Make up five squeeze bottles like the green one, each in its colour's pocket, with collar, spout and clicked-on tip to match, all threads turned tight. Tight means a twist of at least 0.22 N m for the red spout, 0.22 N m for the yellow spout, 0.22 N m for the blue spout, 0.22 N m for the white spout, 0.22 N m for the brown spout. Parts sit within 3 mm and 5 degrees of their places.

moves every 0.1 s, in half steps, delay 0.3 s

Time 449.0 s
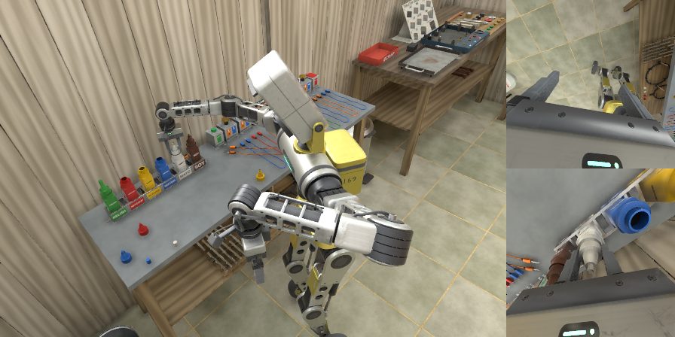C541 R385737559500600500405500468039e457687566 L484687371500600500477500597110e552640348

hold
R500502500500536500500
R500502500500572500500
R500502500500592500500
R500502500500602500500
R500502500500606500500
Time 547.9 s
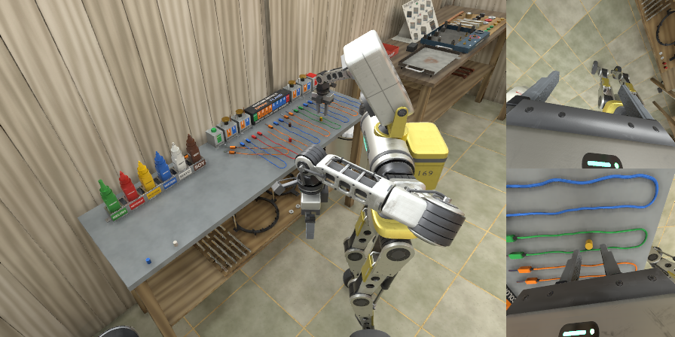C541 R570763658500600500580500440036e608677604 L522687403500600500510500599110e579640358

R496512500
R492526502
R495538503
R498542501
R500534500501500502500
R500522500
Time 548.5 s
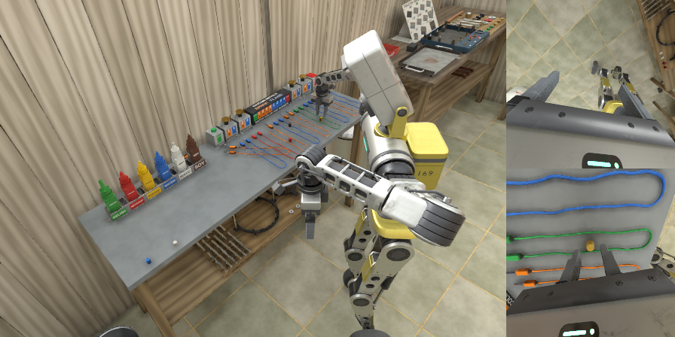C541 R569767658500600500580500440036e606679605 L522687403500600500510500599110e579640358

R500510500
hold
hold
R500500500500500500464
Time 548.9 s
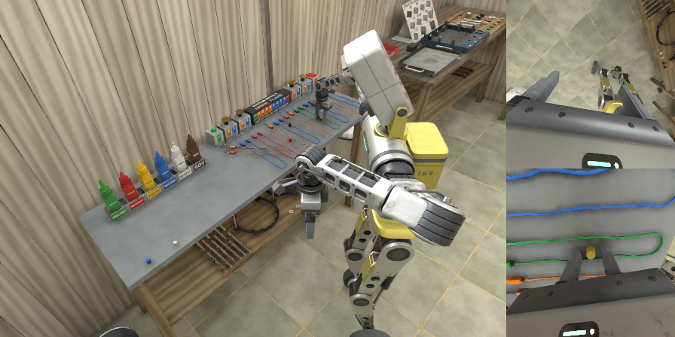C541 R569773658500600500580500440036e604683605 L522687403500600500510500599110e579640358

R500500500
hold
hold
hold
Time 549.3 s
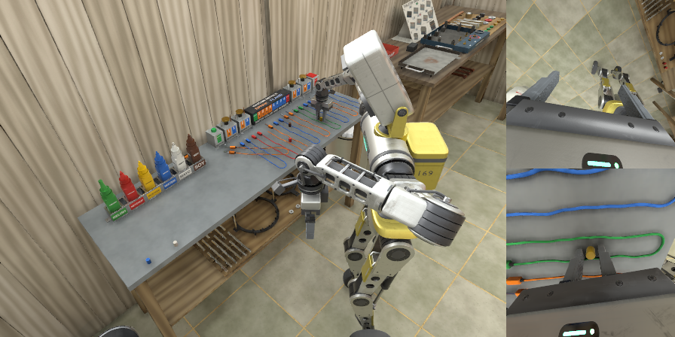C541 R569773658500600500580500440015e604683605 L522687403500600500510500599110e579640358

hold
R497482499
R491462496
R473440485500496500500
R454424475500488500500
R439420467500484500500
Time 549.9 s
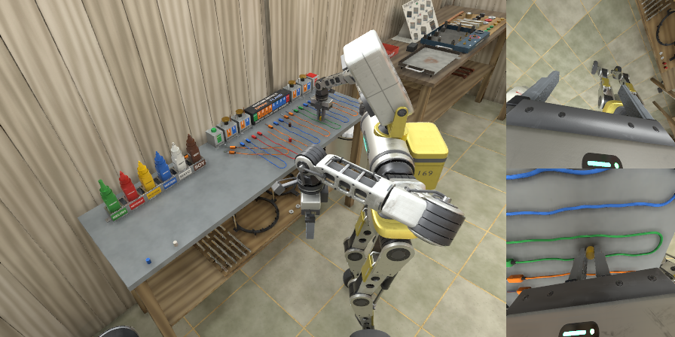C541 R568770657500600500580500440015e605681605 L522687403500600500510500599110e579640358

R430426463498480501500
R423432460497478499500
R420436457499476498500
R420440457500474500500
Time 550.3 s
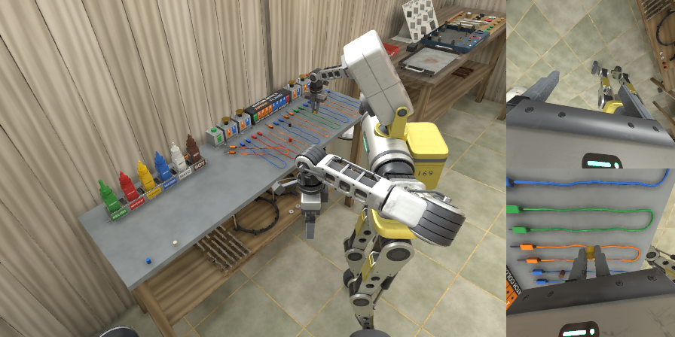C541 R558755652500600501585501447015e607676604 L522687403500600500510500599110e579640358

R419442456500474500500
R417442457500474500500
R417442457500474500500
R417442457500474500500
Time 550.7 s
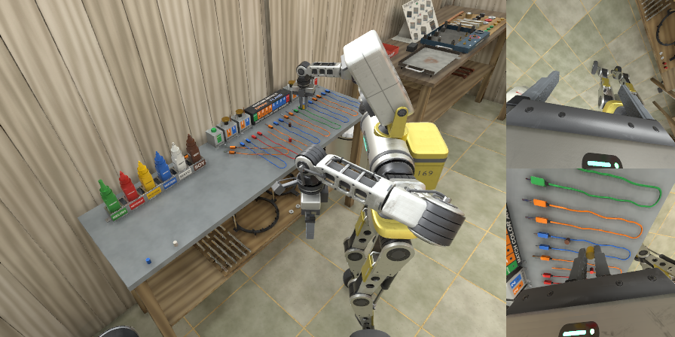C541 R539740642500600500594500466015e601681605 L522687403500600500510500599110e579640358

R417444457500474500500
R416444455500476500500e414506481
R418444454500476500500
R419446456501478502500
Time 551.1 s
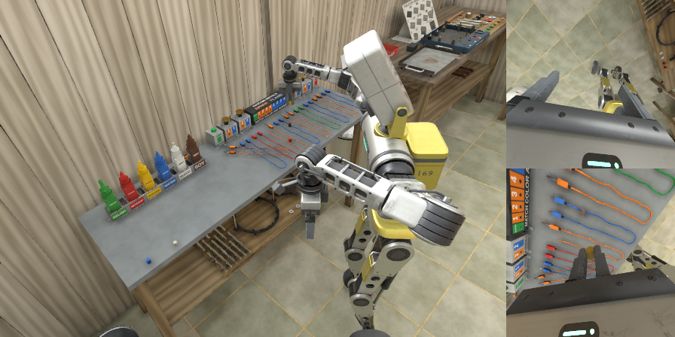C541 R523728634500600500598500483015e590687604 L522687403500600500510500599110e579640358

R419452456500480500500
R427462463500484500500
R440474469500486500500
R462490480
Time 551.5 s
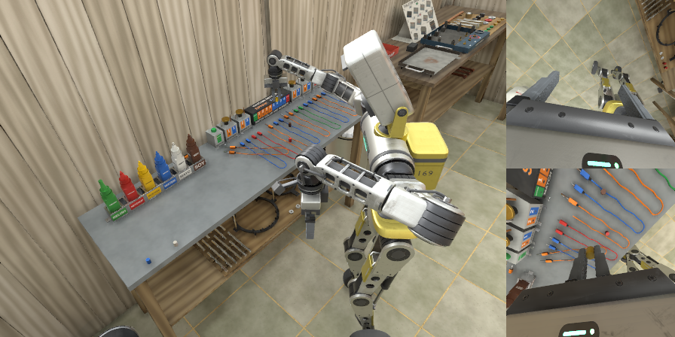C541 R505716624500600500600500500015e571687599 L522687403500600500510500599110e579640358

R478502489
R491506496501500502500
hold
hold
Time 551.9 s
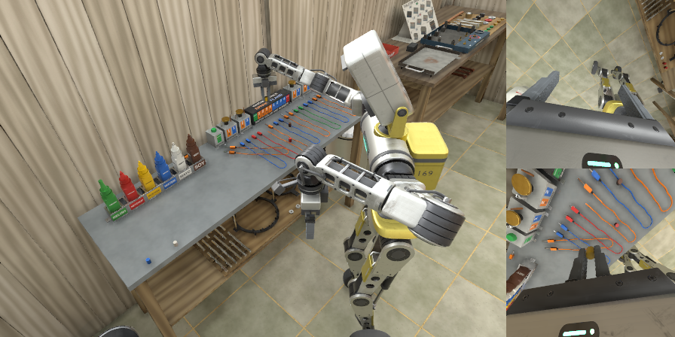C541 R494712618500600500600500508015e557682592 L522687403500600500510500599110e579640358

hold
B503500502
B510500508
B521500517
B532501526
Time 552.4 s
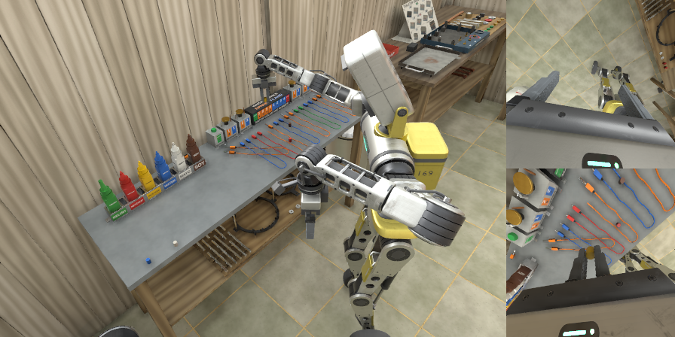C541 R493713618499600500600501508015e556683592 L522687403500600500510500599110e579640358

R494502497 B542501534
B551502541
L499500498 B557502547
B562503551
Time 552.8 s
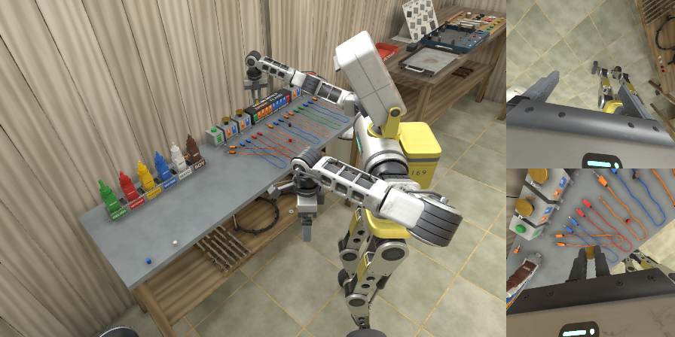C541 R479712613499600500599501513015e543683590 L518687400499600500506500600110e576640358

R497500499 B565503554
B567504555
B567504555
B565503552
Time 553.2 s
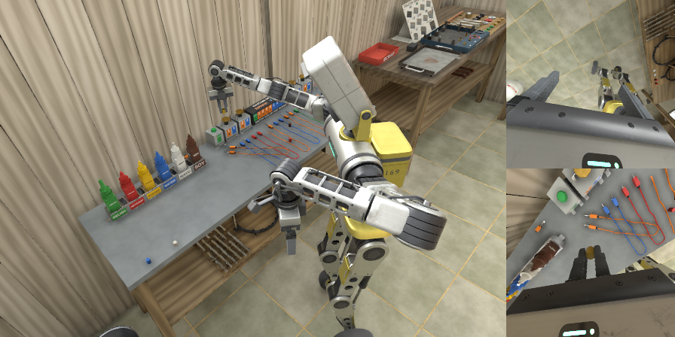C541 R431713592500600500596501528015e492683577 L503687388500600500490500599110e566640355

B560503549
L503500501 B553502544
B546502538
B538501531
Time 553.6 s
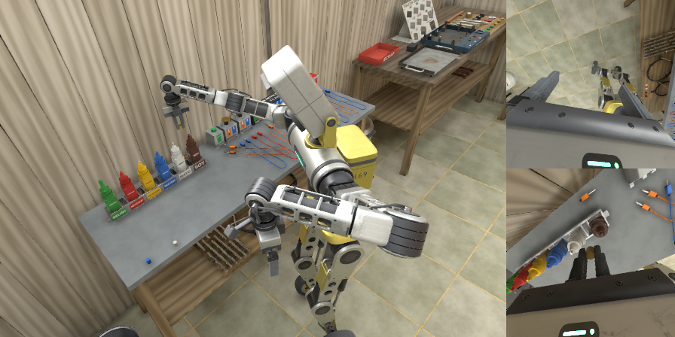C541 R390713566500600500591500541015e458682563 L491687374500600500476500597110e559640352

B528501523
R504500503 L501500502 B516500514
R505498504 B506500506
L502498504
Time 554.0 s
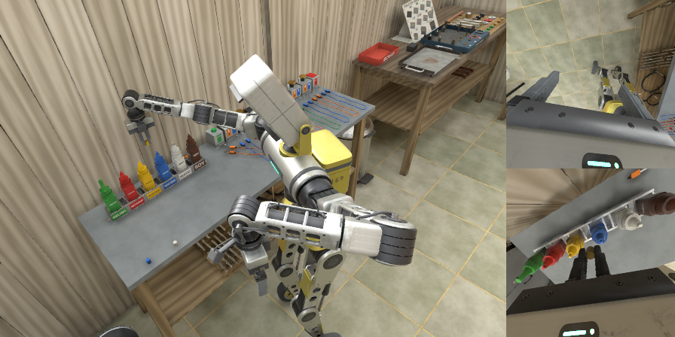C541 R360713541500600500586500552015e428682546 L483687362500600500465500594110e554640348

L501498502
hold
hold
hold
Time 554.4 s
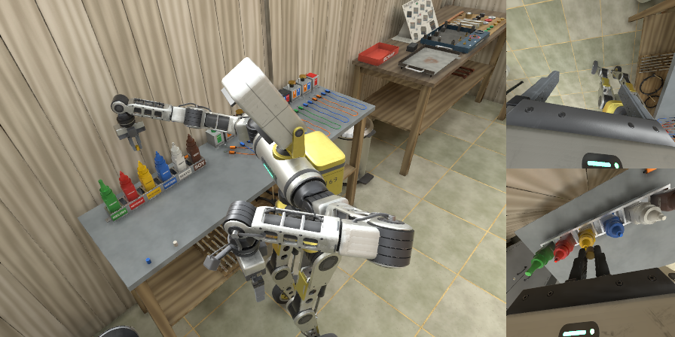C541 R355712535500600500584500554015e422683542 L482687360500600500462500593110e552640347

hold
R499496494500494500500
R497494486500484500500
R495504478500464500500
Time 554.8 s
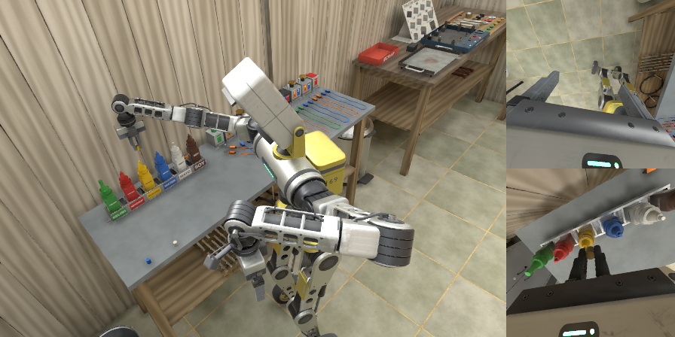C541 R355713536500600500584501554015e422683542 L482687360500600500462500593110e552640347

R494520476500446500500
R496528480500444500500
R497526486500454500500
R498522492500470500500
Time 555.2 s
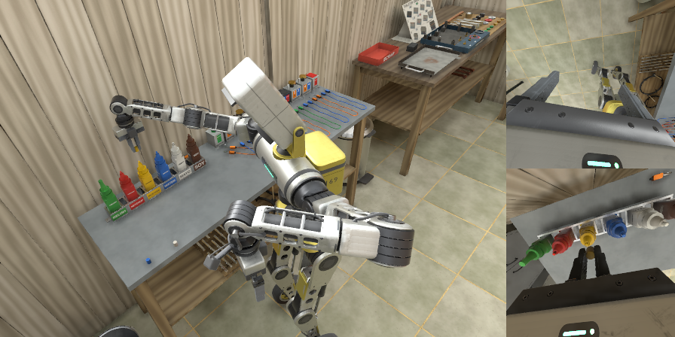C541 R354714531500600500568500573015e421683540 L482687360500600500462500593110e552640347

R499518494500486500500
R501510497502496499500
hold
R500500500500500500500
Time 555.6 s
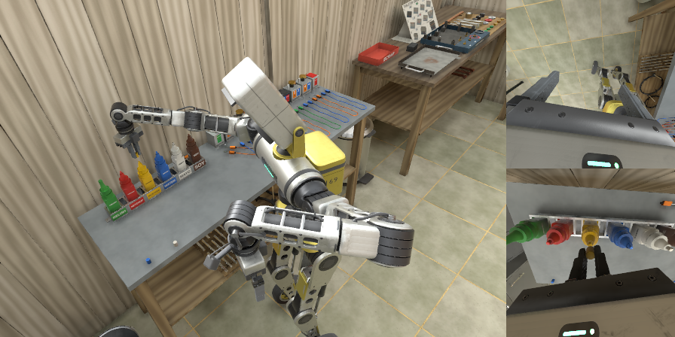C541 R353719529500600500549500587015e421685540 L482687360500600500462500593110e552640347

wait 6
R501500502
hold
hold
hold
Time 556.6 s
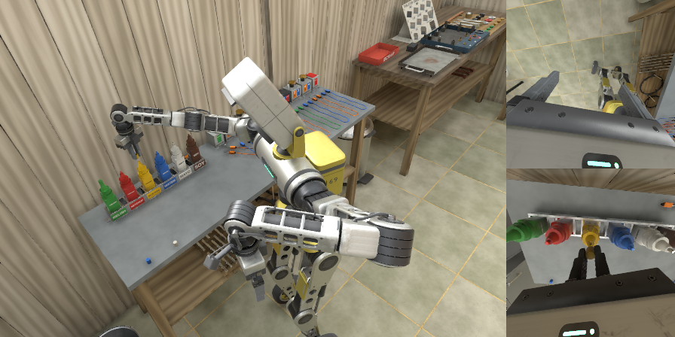C541 R353719529500600500548500588015e422686540 L482687360500600500462500593110e552640347

R502508499
R502516499
R502518499
R500514500
R500508500
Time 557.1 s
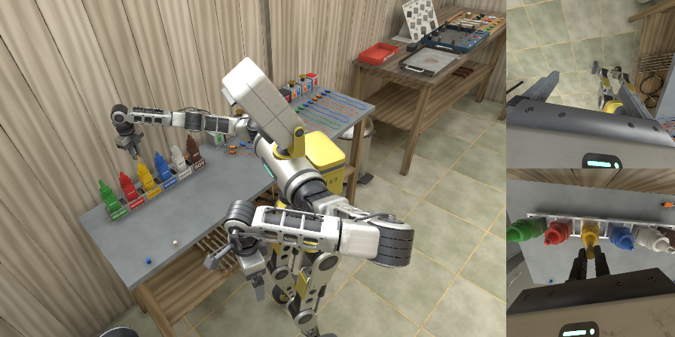C541 R354720529500600500548500588015e422686540 L482687360500600500462500593110e552640347

hold
hold
R500502500
R500504500
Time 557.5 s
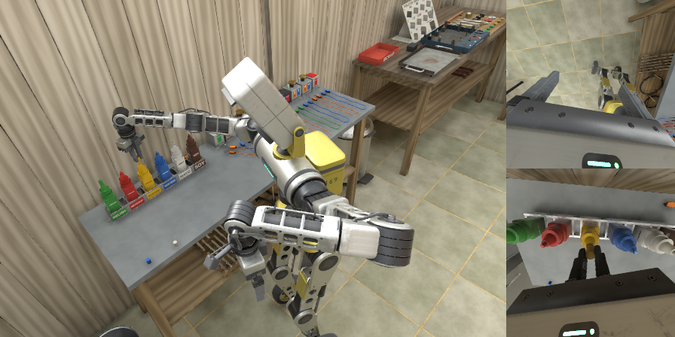C541 R354723529500600500548500588015e422688541 L482687360500600500462500593110e552640347

R500506500
R500510500
R500518500
R501526502
R501532502
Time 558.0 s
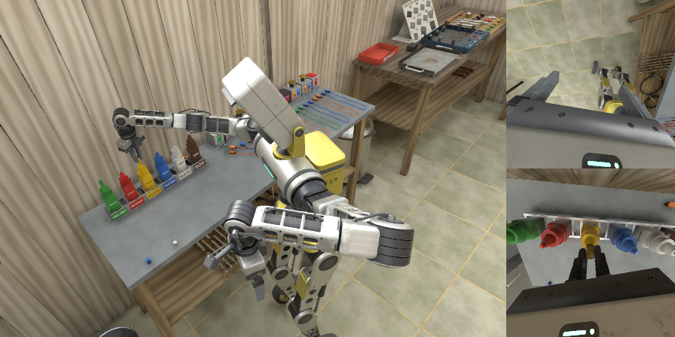C541 R354724529500600500548500588015e422688541 L482687360500600500462500593110e552640347

R501536502
R501534502
R501528502
hold
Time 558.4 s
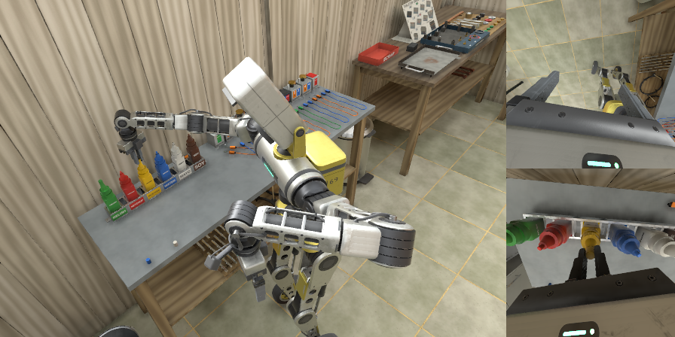C541 R354727529498600500548501587015e423690542 L482687360500600500462500593110e552640347

hold
R501514502
R501502502500500496517
R501500502
R500498500
hold
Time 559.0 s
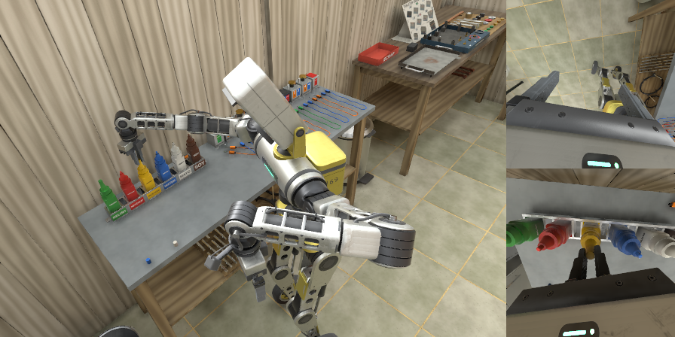C541 R354727529499600500548501587016e423690542 L482688360500600500462500593110e552640347

hold
R500500500
hold
hold
R500482500500500500504
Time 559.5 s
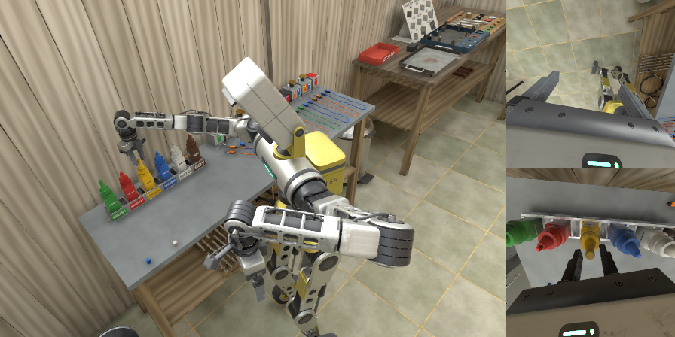C541 R354727529500600500548500588032e423690541 L482687360500600500462500593110e552640347

R501464497
R504442477500494500500
R509438454500488500500
R515474428500482500500e492494486
R521520409502476499500
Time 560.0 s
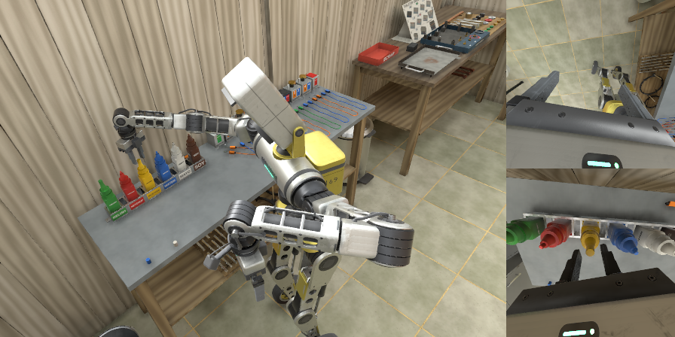C541 R354721529500600500548500588036e422687540 L482687360500600500462500593110e552640347

R521546402502470499500
R520548400500468500500
R522548403498468501500
R522550403497466499500
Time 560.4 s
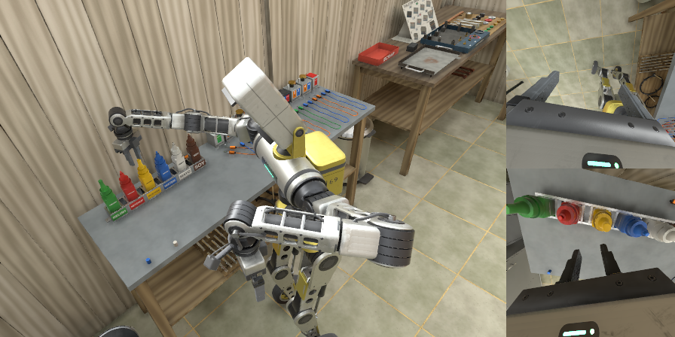C541 R357719512500600500534499594036e420689536 L482687360500600500462500593110e552640347

R521550402499464498500
R521550402500464500500
R521548402500464500500
R520548404500464500500e494516448
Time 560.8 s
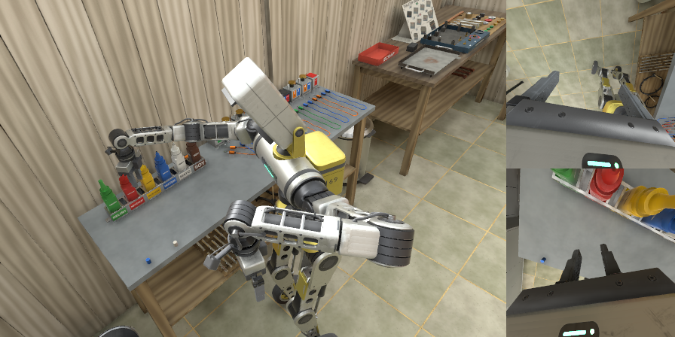C541 R362729491500600500510500600036e419696529 L482687360500600500462500593110e552640347

R519548403498466501500e494512444
R520548404498466501500
R522550403500466500500
R522550403500468500500
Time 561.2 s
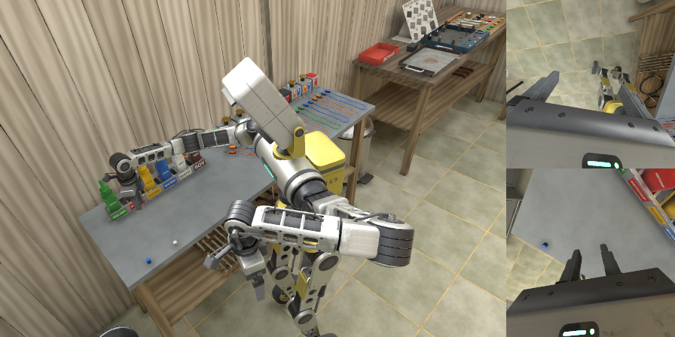C541 R366740470500600500483500598036e417700517 L482687360500600500462500593110e552640347

R520548404500470500500
R519548410500472500500
R516548425498478501500
R511546446498484501500
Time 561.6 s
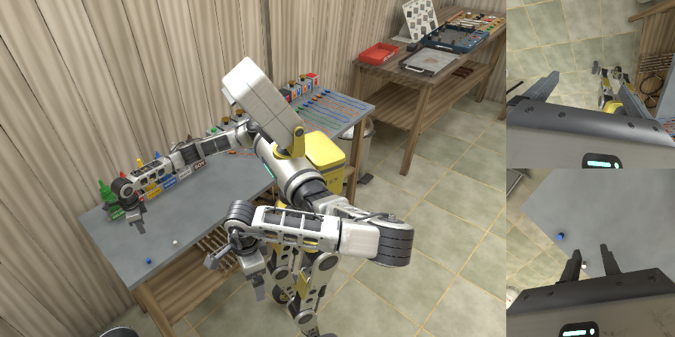C541 R370749451500600500462500592036e418702505 L482687360500600500462500593110e552640347

R507538471500492500500
R502526487500496500500
hold
hold
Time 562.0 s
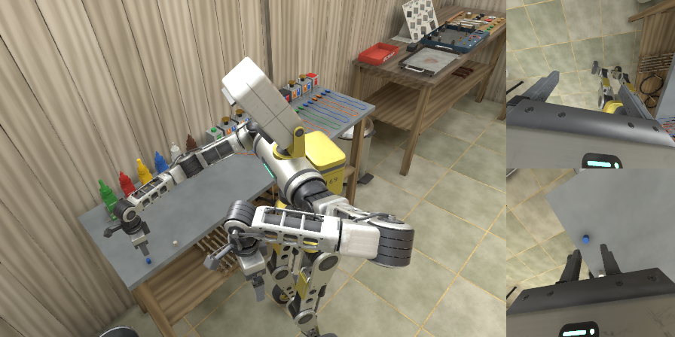C541 R374761434500600500446500584036e421705489 L482687360500600500462500593110e552640347

R500500500
hold
hold
hold
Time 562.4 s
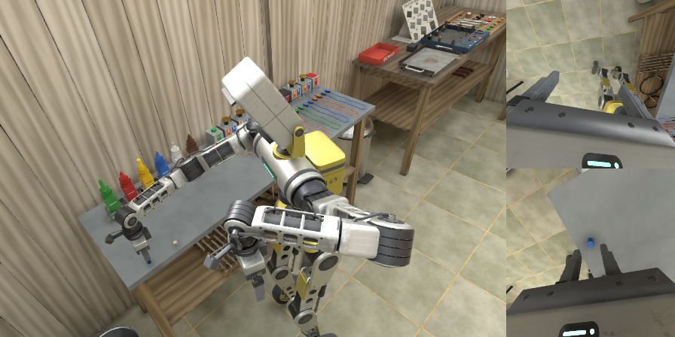C541 R374763434500600500445500583036e421705488 L482687360500600500462500593110e552640347

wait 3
R499512498
R497526499
R499540498
R500544500
R500534500
R498520501
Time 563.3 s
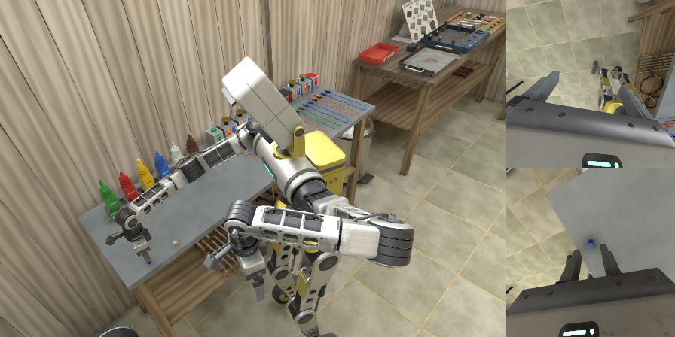C541 R374766433500600500445500584036e422706487 L482687360500600500462500593110e552640347

R500510500
hold
hold
R500500500500500500464
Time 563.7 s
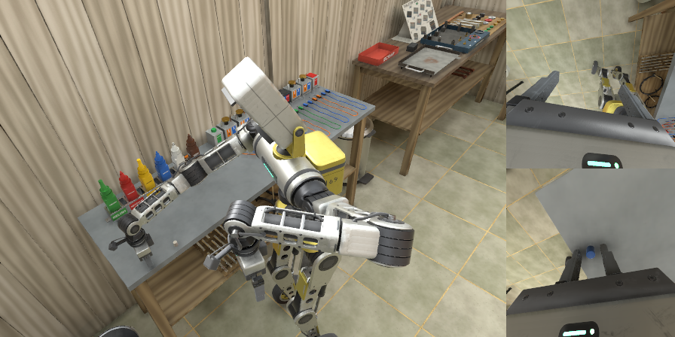C541 R374773433500600500445500584036e424708485 L482687360500600500462500593110e552640347

hold
hold
hold
hold
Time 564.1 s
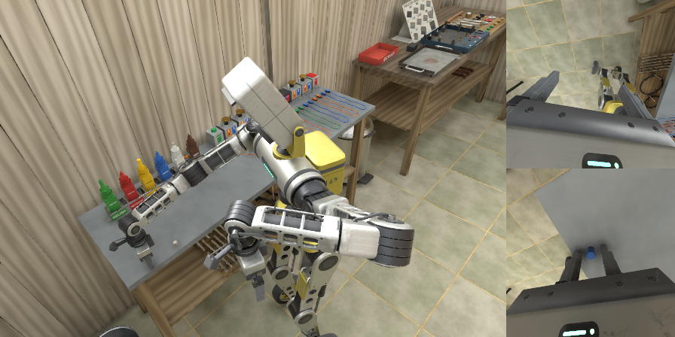C541 R374773433500600500445500583027e424708485 L482687360500600500462500593110e552640347

hold
R499484503
R500466512
R498444533498504501500
R497434557500506500500e475488580
R496434575500510500500
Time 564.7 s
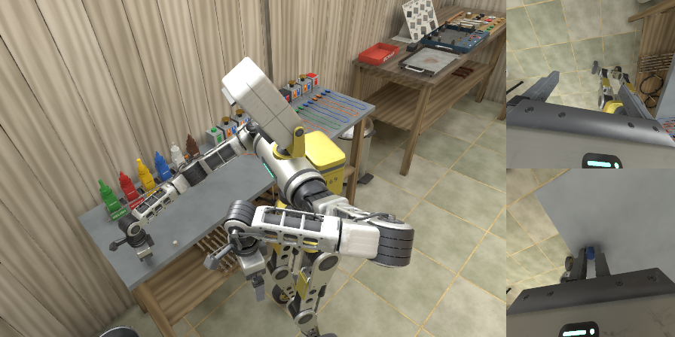C541 R374772434500600500445500583015e423708485 L482687360500600500462500593110e552640347

R497438586499512498500
R498444592499512498500
R497452595502512499500
R497456598502514499500
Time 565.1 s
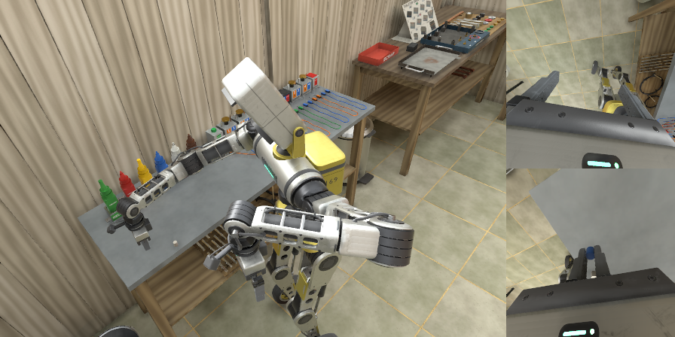C541 R373759444499600500449500586015e419706501 L482687360500600500462500593110e552640347

R495458599502516499500
R495458599501516497500
R497460598499514498500e514474575
R497460598500514500500e517472573
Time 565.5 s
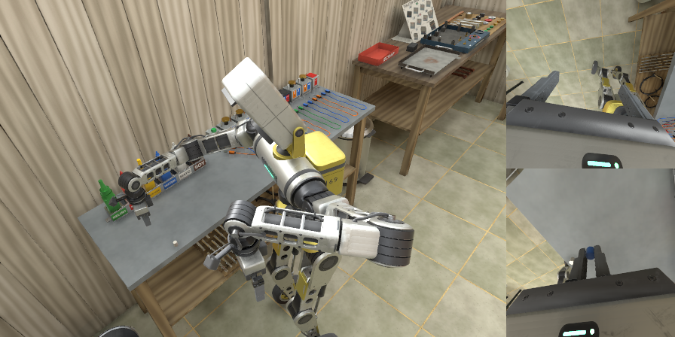C541 R373747468499600500459500591015e420704524 L482687360500600500462500593110e552640347

R495458599500516500500e520476566
R497458598500516500500e521478559
R497458598502516499500e525482555
R495458599502516499500e525478550
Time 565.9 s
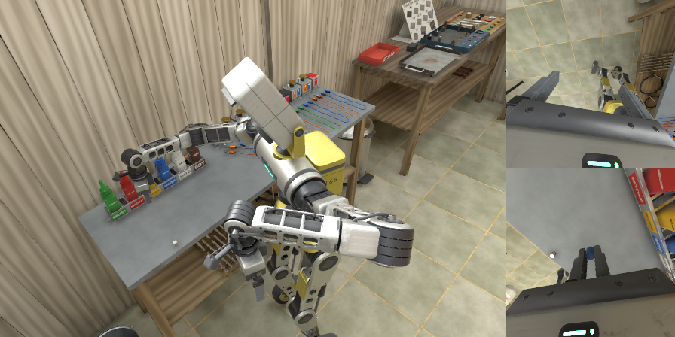C541 R372739486500600499468500595015e422700536 L482687360500600500462500593110e552640347

R495460599500514500500
R495460599500514500500
R495460599500514500500
R497464598500512500500
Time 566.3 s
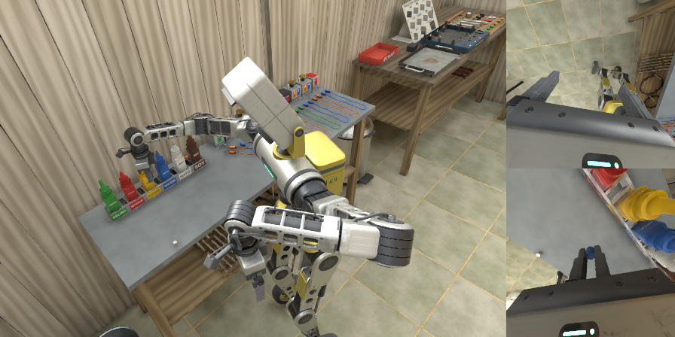C541 R371730507500600500479500598015e427695548 L482687360500600500462500593110e552640347

R497468595502512499500
R497478582502510499500
R497488565500506500500
R497500545
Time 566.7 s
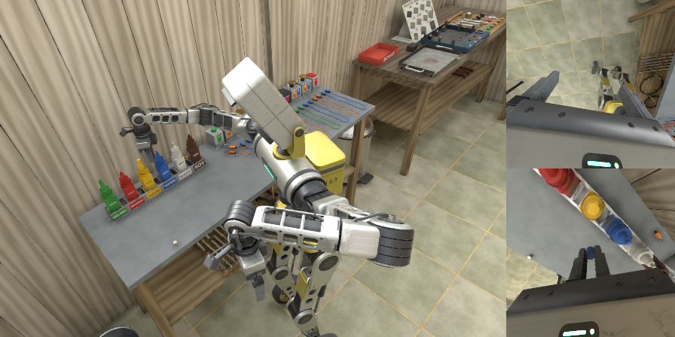C541 R370721532500600499490501600015e434689558 L482687360500600500462500593110e552640347

R497506524
R499506510
hold
hold
